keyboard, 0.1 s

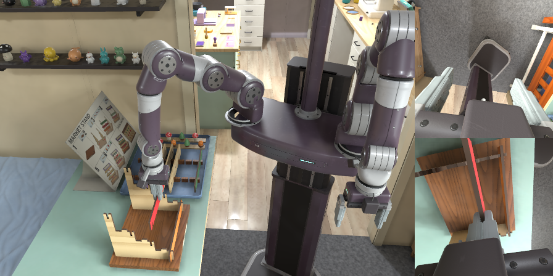R -203 869 869, 0 100 0, 100 0 -10, 5. L 377 741 626, 0 100 0, -100 0 9, 94. Base. Camera 1054, -2 59 81, 100 4 0

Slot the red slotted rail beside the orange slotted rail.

R> a1 f11 s7 x5
